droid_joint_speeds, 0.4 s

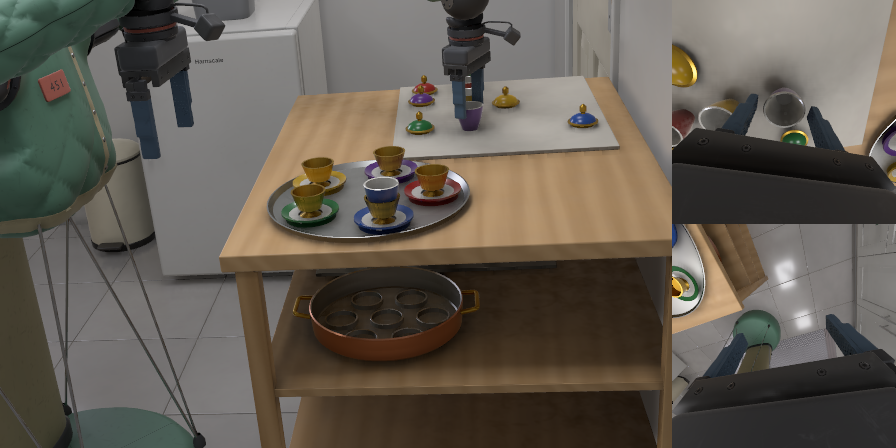R joints 106 82 -82 130 -73 107 -129, 513 -431 243, 0 0 -100, 0 -100 0, 110. L joints 108 44 -116 96 102 -75 28, 830 255 53, 0 0 -100, -34 -94 0, 70. Torso joints 578. Base. Camera 973 -1500 594, -21 89 -40, 98 19 -9

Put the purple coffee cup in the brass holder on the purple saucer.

[0.00, 0.00, 0.00, 0.00, 0.00, 0.00, 0.00, 0.00, 0.00, 0.00, 0.00, 0.00, 0.00, 0.01, 0.00, 0.61, 0.000, 0.000, 0.000, 0.000]
